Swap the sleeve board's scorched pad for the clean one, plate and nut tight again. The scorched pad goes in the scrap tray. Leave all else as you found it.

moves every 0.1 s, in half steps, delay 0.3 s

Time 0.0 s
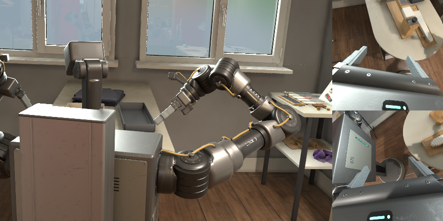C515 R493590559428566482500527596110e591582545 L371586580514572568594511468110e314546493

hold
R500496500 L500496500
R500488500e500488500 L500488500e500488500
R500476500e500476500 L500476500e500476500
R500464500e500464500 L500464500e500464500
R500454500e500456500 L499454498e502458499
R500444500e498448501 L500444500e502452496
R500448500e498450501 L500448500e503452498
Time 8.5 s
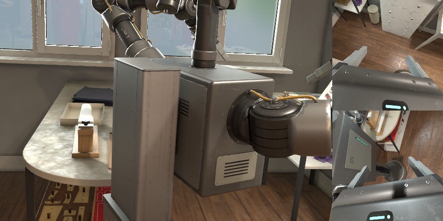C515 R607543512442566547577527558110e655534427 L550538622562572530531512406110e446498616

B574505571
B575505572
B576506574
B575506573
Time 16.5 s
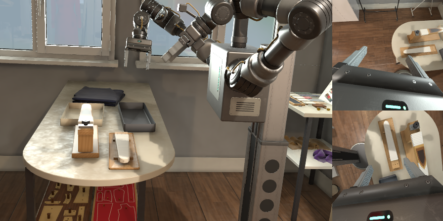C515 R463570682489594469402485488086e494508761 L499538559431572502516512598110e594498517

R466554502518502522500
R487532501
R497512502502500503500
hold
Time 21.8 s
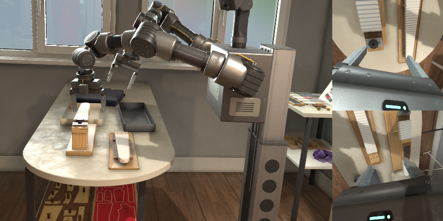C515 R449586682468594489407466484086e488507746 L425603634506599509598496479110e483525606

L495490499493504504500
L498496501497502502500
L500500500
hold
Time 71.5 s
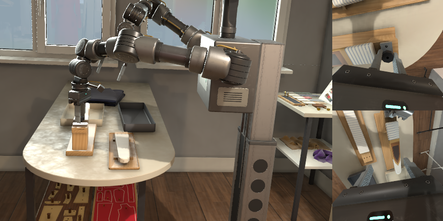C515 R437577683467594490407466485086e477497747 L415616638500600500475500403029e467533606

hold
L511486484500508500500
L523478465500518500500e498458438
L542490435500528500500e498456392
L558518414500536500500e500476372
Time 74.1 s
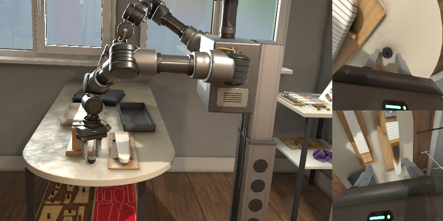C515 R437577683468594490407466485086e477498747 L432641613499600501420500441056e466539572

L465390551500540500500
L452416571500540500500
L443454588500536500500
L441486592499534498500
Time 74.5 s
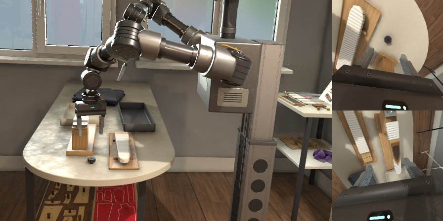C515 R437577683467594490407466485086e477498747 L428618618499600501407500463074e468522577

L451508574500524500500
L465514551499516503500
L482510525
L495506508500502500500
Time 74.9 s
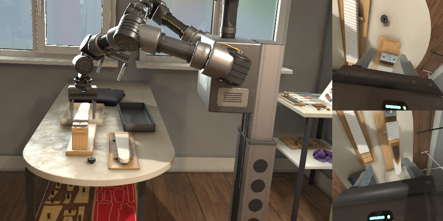C515 R437577683467594490407466485086e477498747 L418612634501600500401501484074e468521595

hold
hold
hold
L501516502500500500496
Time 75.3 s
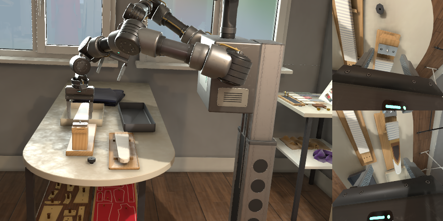C515 R437577682467594490407466485086e477498747 L415614638500600500401500489074e468526606

L503534501
L503542501500498500500
L500536500
L500520500
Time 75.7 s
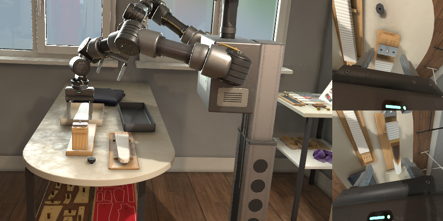C515 R437577683467594490407466485086e477498747 L416617639500600500401500489070e468528606

L500508500
hold
L500500500501500502477
hold
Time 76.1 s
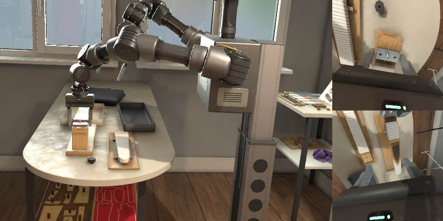C515 R437577683468594490407466485086e477498747 L416622639500600500401500488070e467531607

L500500500500500500500
hold
hold
L502498499
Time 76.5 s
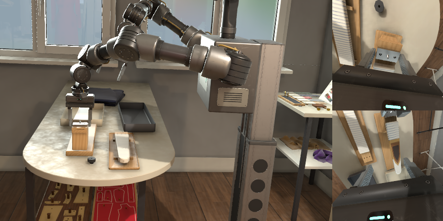C515 R437577683467594490407466485086e477498747 L415622639500600501401500488061e467531606

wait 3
L500482500
R499502498 L500464500
R485514490496500493500 L500452500
R470532481492500486500 L501448497502500503500
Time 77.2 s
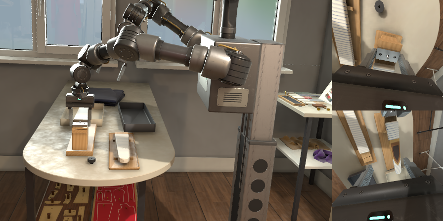C515 R437577683468594490407466485086e477498747 L416622639500600500401500488061e467531606

R448552468486500480500 L498436485504500514500
R431568460483500475500 L496420470508500525500
R423576453481498472500 L496402451513500537500
R425578449480498470500 L499394440513502541500
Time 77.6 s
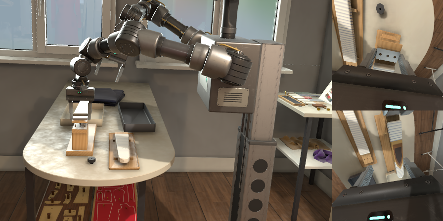C515 R433581680473595486405471486086e473503745 L416612638498600500401498488061e468523603

R434580456481500472500 L501406443512502535500
R446580465483500475500 L501432460508502521500
R463570481487500482500 L499464479503500510500
R478556490491500489500 L499486494
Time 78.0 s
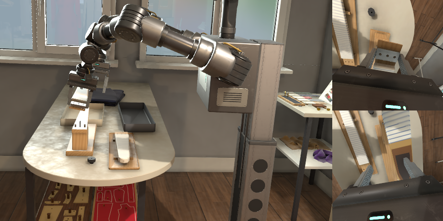C515 R418596671493596474401490488086e464519734 L415593628473596506404474487062e473508577

R492530498 L501500502
R499510498 L503500501
hold
hold
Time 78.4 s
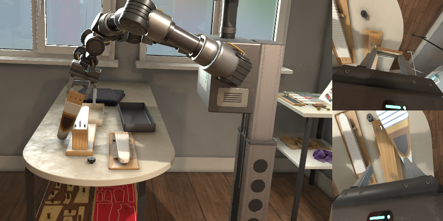C515 R412609667505594466401501488086e460529726 L415587624467594509406468487061e475505572

hold
R498500497491498501500
R497498490482496501500
R494498487473494502500
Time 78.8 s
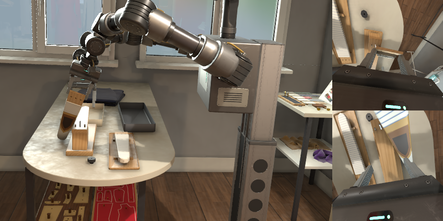C515 R412609667504594466401500488086e460529726 L415587624467594509406468487061e475505572

R491498482469492502500
R491498482464492503500
R490496480463492504500
R490496480464492506500
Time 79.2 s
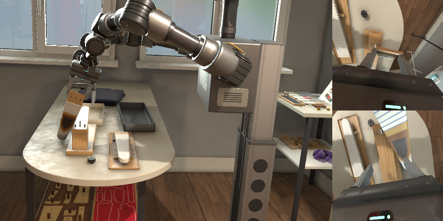C515 R411609665504589454401497485086e460534732 L415587624467594509406468487061e475505572

R492496479464492506500
R491494482464494506500
R491494482464494506500
R490494483464494506500
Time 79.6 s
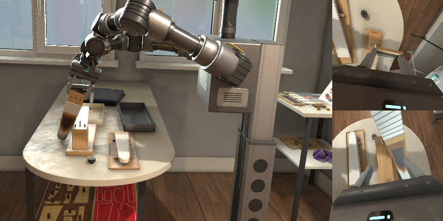C515 R409608661505575434402490481086e461542740 L415587624467594509406468487061e475505572

R491494482462494507500
R491494482462496507500
R491494485463496508500
R491492485465496507500
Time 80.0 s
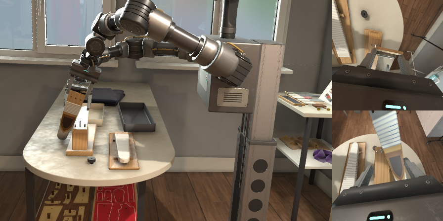C515 R407607657506557418404482480086e462552743 L415587624467594509406468487061e475505572

R492492486466498506500
R494494487471498506500
R495498491480500505500
R499498494488500503500
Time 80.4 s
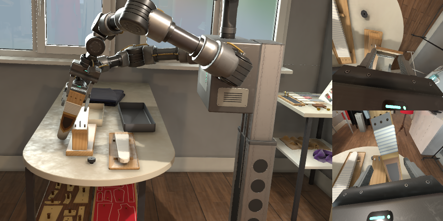C515 R405606654507536407405473483086e463563744 L415587624467594509406468487061e475505572

hold
hold
hold
R503504482500500500492
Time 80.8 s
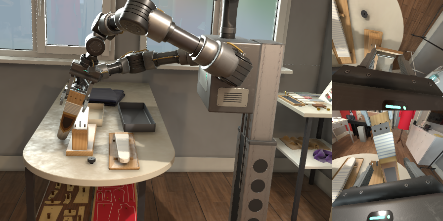C515 R405605652506524403406468486086e464568743 L415587624467594509406468487061e475505572

R503508463503502501490
R504510453
R502508457
R502510464
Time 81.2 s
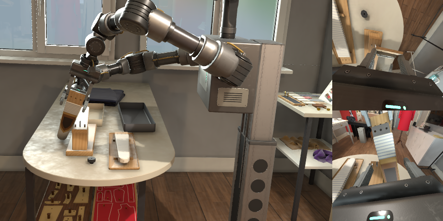C515 R405606650506524403406468486086e464569741 L415587625467594509406468487061e475505572

R503508470
R501504483
hold
R500500500
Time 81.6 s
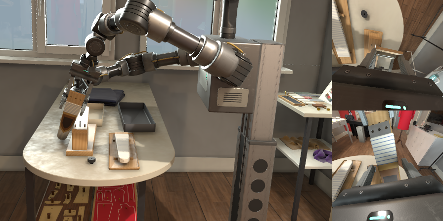C515 R405608642505525403406468487076e463570736 L415587624467594509406468487061e475506572

R501500502500500500472
hold
hold
hold
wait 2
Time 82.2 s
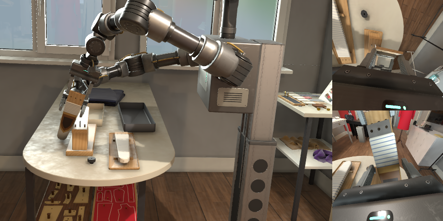C515 R406608640505525403406468487076e463570735 L415587624467594509406468487061e475506572

hold
hold
hold
hold
L500500500500500500523
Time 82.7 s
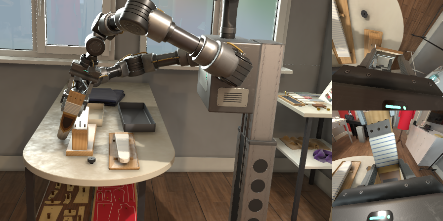C515 R406608640505525403406468487060e463570735 L415587624467594509406468487061e475506572

hold
hold
hold
hold
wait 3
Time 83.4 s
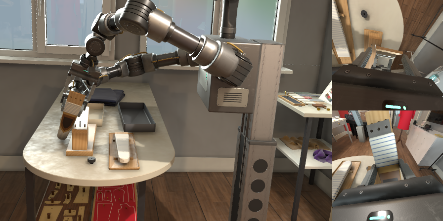C515 R406608640505525403406468487060e463570735 L415587624467594509406468487084e475506572

R498494504503498501500
R495488508507494500500
R493484511514494501500
R494482513517494501500
R494484518520496502500
R496486521522496501500
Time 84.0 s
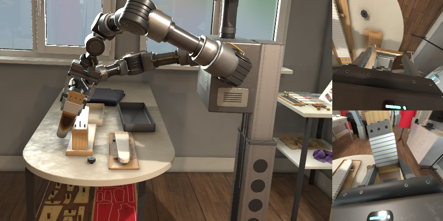C515 R405606642508529405407469483060e462566734 L415587625467594509406468487084e475506572

R497488523525498499500
R500490523527500498500
R501494525528504500500
R503500528529506499500
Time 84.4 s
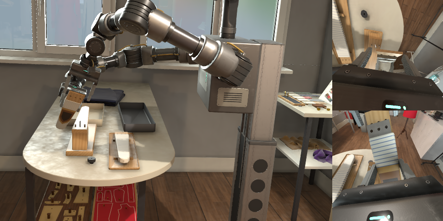C515 R404604645510541409407471477060e460559733 L415587624467594509406468487084e475506572

R506504529531508498500
R510506529531508498500
R513508529532510495500
R514512531532512495500
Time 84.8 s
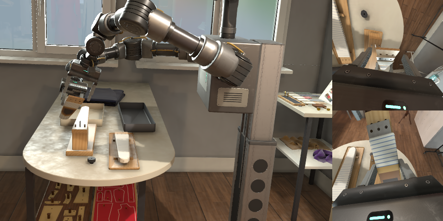C515 R404604651507560421406478474060e460546734 L415587624467594509406468487084e475506572

R516514530531512493500
R518516529529512494500
R519514528528512492500
R518514526525512492500
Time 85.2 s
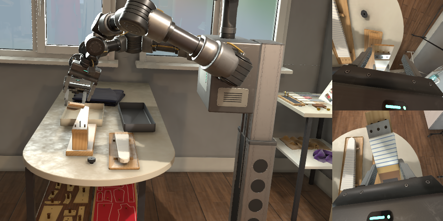C515 R407607657504576435403486478060e460539735 L415587624467594509406468487084e475506572

R518512522523510491500
R517512520521508492500
R515510517519508493500
R511508514515506493500
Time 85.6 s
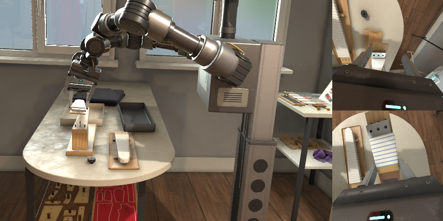C515 R410610662504586449401495484060e460534733 L415587624467594509406468487084e475506572

hold
R502500503
hold
hold
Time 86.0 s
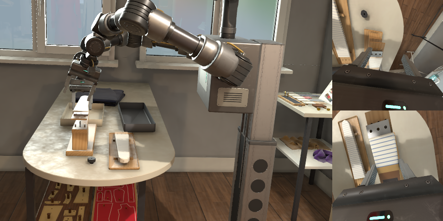C515 R412612665505590458401500488060e460532730 L415587624467594509406468487084e475506572

L502510515499500494500
L503524528499500487496
L503540545500502477500
L502548555501502471495
L503552559500502469500e480538594
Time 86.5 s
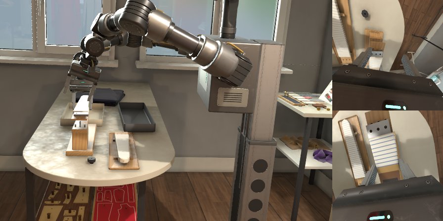C515 R412611665505591458401500488060e460532730 L415589627471595508405472487082e474507575

L504548556499502471500e486540597
L505536546500502477500
L505526535501500483500
L501514518
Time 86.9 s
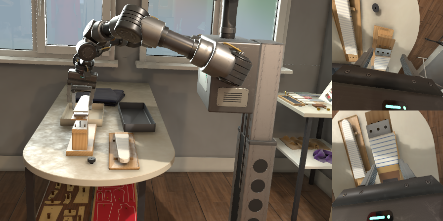C515 R412612665506590458401500488060e460532730 L415599638491599509401492488077e470515592

hold
L502500499500500500500
hold
hold
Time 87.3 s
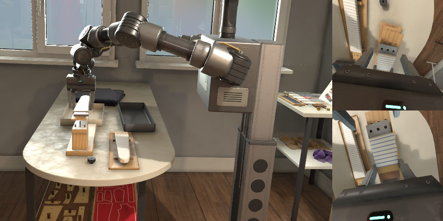C515 R412612665505590458401500488060e460532730 L416603642499600509401500488077e469519601

L498518501500500500494
L499536503
L499544503
L499534503
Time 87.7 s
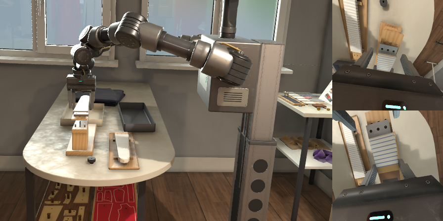C515 R412612665505590458401500488060e460532730 L416603642499600509401500488077e469519601

L501520502
hold
hold
L500498500500500500476
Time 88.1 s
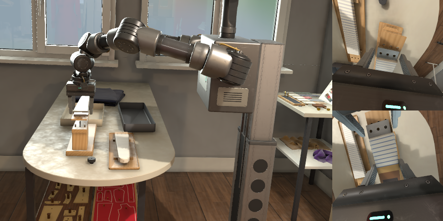C515 R412612665505590458401500488060e460532730 L416611643499600509401500488071e467525601

hold
hold
hold
hold
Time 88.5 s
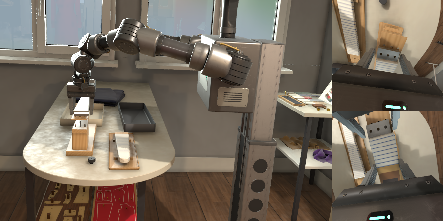C515 R412612665505591458401500488060e460532730 L416611643499600509401500488058e467525601

hold
L502482499
L500464496499500503500
L498444480499500514500
R505496504 L498432462499498526500
R513486518 L496418435500498535500
